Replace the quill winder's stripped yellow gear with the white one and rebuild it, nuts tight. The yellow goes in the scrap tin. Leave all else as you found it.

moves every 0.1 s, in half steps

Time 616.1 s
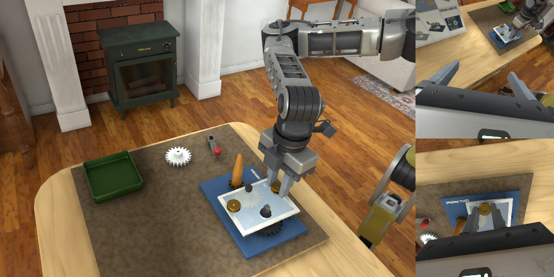C540 R546638370500600500564500423027e551586442 L615591312427567517526504597110e697604272

R502498499500392500500
R502498499500400500500
R502498499500438500500
R502498499500478500500
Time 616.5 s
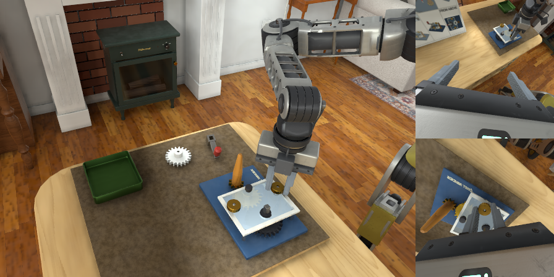C540 R546638370500600500595500470027e551586442 L615591312427567517526504597110e697604272

R502498499500496500500
hold
R502498499500502500510
R502498499500516500509
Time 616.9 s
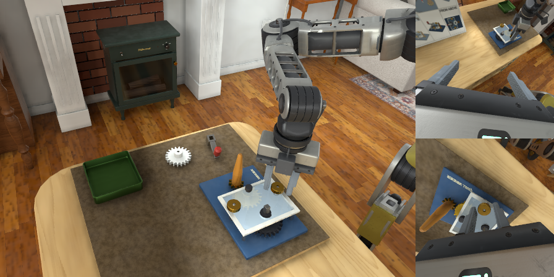C540 R546638370500600500595500470037e551586442 L615591312427567517526504597110e697604272

R500500500500536500500e499492503
R501502502500566500500
R498500501500592500500
R500500500500604500500
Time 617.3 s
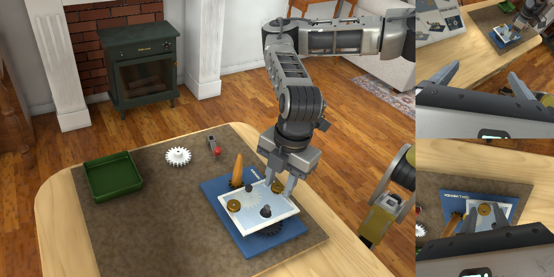C540 R546638370500600500573500431036e551585442 L615591312427567517526504597110e697604272

R500500500500606500500
R500500500499606498500
R500500500499606498500
R500500500500606500500
